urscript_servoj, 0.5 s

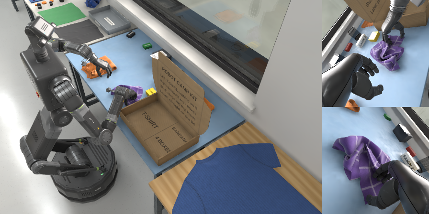R joints 14 28 -28 115 33 -72 -1, 410 -118 15, 2 2 -100, 78 62 3, 46, tips 14 16 124, 21 77 126, 4 77 126, -13 78 121, -28 80 109. L joints 46 47 -59 134 44 -75 36, 351 94 123, 0 -1 -100, -77 64 -1, 32, tips 15 -24 124, 21 -70 126, 4 -70 125, -13 -71 121, -27 -73 109. Torso joints 321. Base. Camera -170 -1322 1385, 39 55 -74, 82 -57 1
servoj([0.2443, 0.4837, -0.4894, 2.0062, 0.5760, -1.2505, -0.0113]) # right
rq_move(132) # right
set_thumb([0.014, 0.016, 0.124]) # right
set_index([0.021, 0.077, 0.126]) # right
set_middle([0.004, 0.077, 0.126]) # right
set_ring([-0.013, 0.078, 0.121]) # right
set_little([-0.028, 0.080, 0.109]) # right
servoj([0.8023, 0.8230, -1.0321, 2.3465, 0.7606, -1.3131, 0.6212]) # left
rq_move(171) # left
set_thumb([0.015, -0.024, 0.124]) # left
set_index([0.021, -0.070, 0.126]) # left
set_middle([0.004, -0.070, 0.125]) # left
set_ring([-0.013, -0.071, 0.121]) # left
set_little([-0.027, -0.073, 0.109]) # left
set_torso([0.321])
set_base([0.000, 0.000, 0.0000])

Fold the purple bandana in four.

servoj([0.2374, 0.4840, -0.4900, 2.0003, 0.5732, -1.2389, -0.0148]) # right
rq_move(184) # right
set_thumb([0.016, 0.028, 0.122]) # right
set_index([0.021, 0.069, 0.124]) # right
set_middle([0.004, 0.072, 0.124]) # right
set_ring([-0.013, 0.070, 0.121]) # right
set_little([-0.028, 0.071, 0.109]) # right
servoj([0.8030, 0.8226, -1.0319, 2.3456, 0.7616, -1.3134, 0.6208]) # left
rq_move(169) # left
set_thumb([0.015, -0.023, 0.124]) # left
set_index([0.021, -0.071, 0.126]) # left
set_middle([0.004, -0.071, 0.125]) # left
set_little([-0.028, -0.073, 0.109]) # left
set_base([0.000, 0.000, 0.0001])
